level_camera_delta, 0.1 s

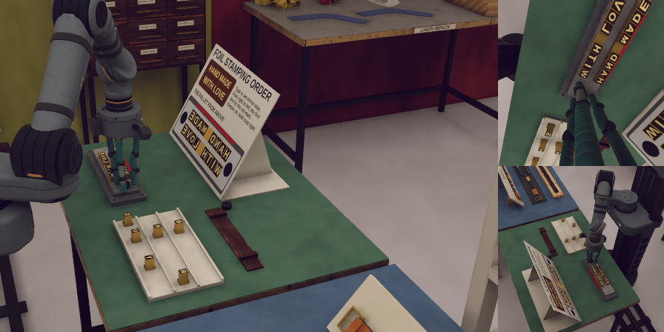R -289 818 1455, 0 100 -1, -2 1 100, 33. Base. Camera 853, 1 47 88, 100 -2 0

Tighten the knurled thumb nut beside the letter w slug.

R500499500500441500500 B500500500
